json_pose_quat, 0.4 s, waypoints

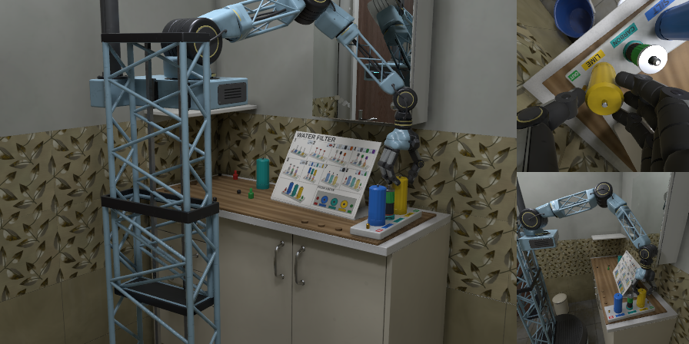R 692 -409 1026, 0 0 -100, -72 69 1, 54, tips 0 -37 176, 30 25 176, 0 41 179, -30 26 177. Base. Camera -1356 -1179 1493, 81 54 -20, 56 -83 0
{"arm": {"position": [0.692, -0.409, 1.026], "rotation": [0.001, 0.393, -0.920, -0.003], "gripper": 0.054, "thumb": [0.000, -0.037, 0.176], "index": [0.030, 0.025, 0.176], "middle": [0.000, 0.041, 0.179], "ring": [-0.030, 0.026, 0.177]}, "base": [0.000, 0.000, 0.000]}

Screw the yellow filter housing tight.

{"arm": {"position": [0.689, -0.407, 1.024], "rotation": [-0.001, 0.707, -0.707, -0.001], "gripper": 0.072, "thumb": [0.000, -0.049, 0.176], "index": [0.030, 0.042, 0.178], "middle": [0.000, 0.047, 0.179], "ring": [-0.030, 0.043, 0.178]}}
